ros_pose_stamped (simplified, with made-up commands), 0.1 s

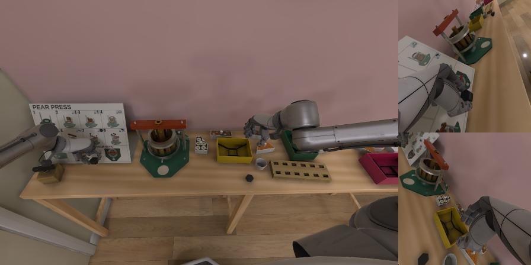R 507 -349 1057, -1 0 -100, 96 28 0, 39, tips 14 23 134, 25 78 136, 7 78 135, -11 79 131. L 676 327 922, 0 1 -100, -35 94 1, 13, tips 15 -30 134, 16 -71 135, 7 -47 72, -11 -44 63. Base. Head -15 48. Camera 132 -20 1598, 64 -17 -75, -26 -97 0
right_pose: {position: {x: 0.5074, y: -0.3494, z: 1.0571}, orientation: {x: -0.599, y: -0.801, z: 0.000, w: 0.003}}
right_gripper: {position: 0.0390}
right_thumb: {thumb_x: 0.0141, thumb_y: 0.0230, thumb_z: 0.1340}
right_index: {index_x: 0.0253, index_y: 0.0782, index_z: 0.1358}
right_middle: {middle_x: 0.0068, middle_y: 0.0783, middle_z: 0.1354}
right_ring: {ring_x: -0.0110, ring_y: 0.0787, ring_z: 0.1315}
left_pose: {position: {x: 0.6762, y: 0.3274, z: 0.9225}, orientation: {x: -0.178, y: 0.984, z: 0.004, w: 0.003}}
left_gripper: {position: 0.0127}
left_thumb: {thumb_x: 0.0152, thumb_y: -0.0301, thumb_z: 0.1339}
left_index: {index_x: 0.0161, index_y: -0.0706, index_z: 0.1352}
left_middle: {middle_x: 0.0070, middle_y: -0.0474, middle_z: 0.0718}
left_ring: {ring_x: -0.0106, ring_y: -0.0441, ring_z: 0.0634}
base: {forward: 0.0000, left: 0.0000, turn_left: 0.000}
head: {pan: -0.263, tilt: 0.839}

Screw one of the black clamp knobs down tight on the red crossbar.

right_pose: {position: {x: 0.5075, y: -0.3497, z: 1.0569}, orientation: {x: -0.599, y: -0.801, z: 0.000, w: 0.003}}
right_gripper: {position: 0.0392}
right_thumb: {thumb_x: 0.0140, thumb_y: 0.0225, thumb_z: 0.1340}
right_index: {index_x: 0.0253, index_y: 0.0784, index_z: 0.1358}
right_middle: {middle_x: 0.0068, middle_y: 0.0790, middle_z: 0.1353}
right_ring: {ring_x: -0.0110, ring_y: 0.0789, ring_z: 0.1315}
left_pose: {position: {x: 0.6798, y: 0.3067, z: 0.9523}, orientation: {x: -0.262, y: 0.965, z: 0.003, w: 0.001}}
left_gripper: {position: 0.0004}
left_thumb: {thumb_x: 0.0177, thumb_y: -0.0577, thumb_z: 0.1244}
left_index: {index_x: 0.0207, index_y: -0.0434, index_z: 0.1251}
left_middle: {middle_x: 0.0070, middle_y: -0.0474, middle_z: 0.0688}
left_ring: {ring_x: -0.0106, ring_y: -0.0446, ring_z: 0.0614}
base: {forward: -0.0002, left: -0.0001, turn_left: 0.000}
head: {pan: -0.260, tilt: 0.838}
